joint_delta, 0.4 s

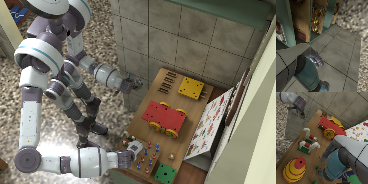R joints 51 69 -57 100 103 -56 -59, 570 -362 916, 1 -1 -100, 27 96 -1, 11, tips 22 36 154, 23 81 155, 9 54 93. L joints -4 2 -17 106 132 99 156, 332 275 711, -44 83 -34, -71 -9 70, 56, tips 22 -19 153, 30 -96 155, 6 -96 154. Torso joints 558. Base. Camera 834 -949 2585, -19 50 -84, 95 31 -3

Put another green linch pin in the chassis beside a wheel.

R491492496485508509482501t500500500i500500500m500501499 L500500500500500500500500t500500500i500500500m500500500 B500500500
